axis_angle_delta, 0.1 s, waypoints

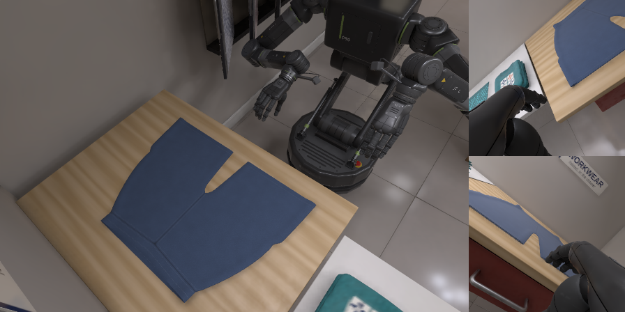R 528 -98 216, 50 0 -86, 86 0 50, 86, tips 15 -2 125, 21 97 126, 4 99 125, -12 96 122, -28 98 105. L 537 277 363, 0 0 -100, -100 0 0, 96, tips 15 12 123, 21 -106 124, 4 -106 125, -13 -107 122, -28 -104 102. Base. Camera 1208 374 1110, -41 -41 -81, -64 76 -6

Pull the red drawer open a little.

right position: -0.1 0.5 -2.7; rotation: 0.04 -1.00 0.00 6.9; gripper: 7.9; thumb: 0.0 0.4 0.0; index: 0.0 -0.4 0.0; middle: 0.0 -0.5 0.0; ring: 0.0 -0.5 0.0; little: 0.0 -0.2 0.1
left position: 0.0 0.0 0.0; rotation: 0.71 -0.70 0.01 0.1
base: -0.1 0.0 0.0
